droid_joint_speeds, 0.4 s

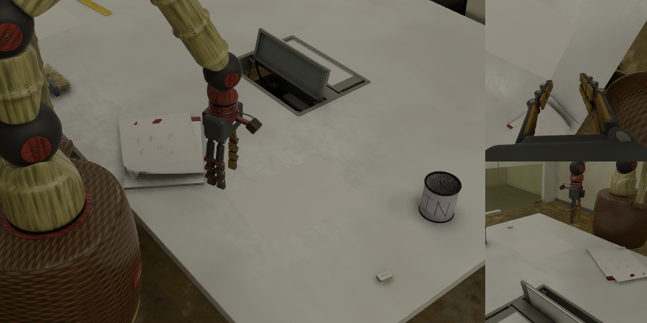R joints -38 0 45 107 2 27 -122, 354 263 146, -2 1 -100, -37 -93 0, 61. Torso joints 244. Camera 577 -914 1165, -12 76 -64, 99 14 -1

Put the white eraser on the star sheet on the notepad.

[0.42, 0.27, -0.10, -0.33, -0.03, 0.16, 0.01, 0.54, 0.000]
